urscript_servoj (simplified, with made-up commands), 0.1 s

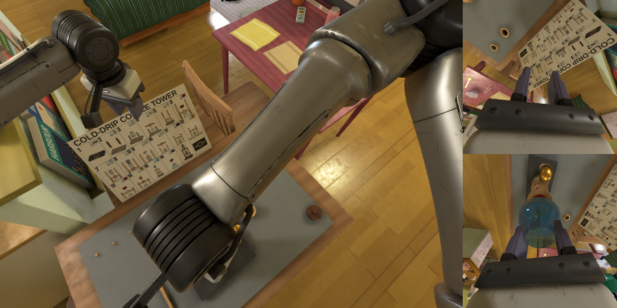R joints 111 10 -98 133 -78 72 167, 261 19 435, 0 0 -100, 72 69 1, 47. L joints 92 27 -89 82 91 -92 -155, 600 129 417, 0 0 -100, 49 87 0, 33. Torso joints 749. Base. Head -15 63. Camera 221 -16 838, 43 -11 -89, -25 -97 0
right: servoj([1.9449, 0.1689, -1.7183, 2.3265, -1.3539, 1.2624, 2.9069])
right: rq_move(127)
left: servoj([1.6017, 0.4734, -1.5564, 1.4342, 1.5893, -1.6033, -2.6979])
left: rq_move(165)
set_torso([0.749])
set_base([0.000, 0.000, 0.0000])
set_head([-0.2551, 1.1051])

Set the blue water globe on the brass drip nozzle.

right: servoj([1.9352, 0.1651, -1.7309, 2.3287, -1.3719, 1.2561, 2.9136])
right: rq_move(145)
set_head([-0.2522, 1.1045])
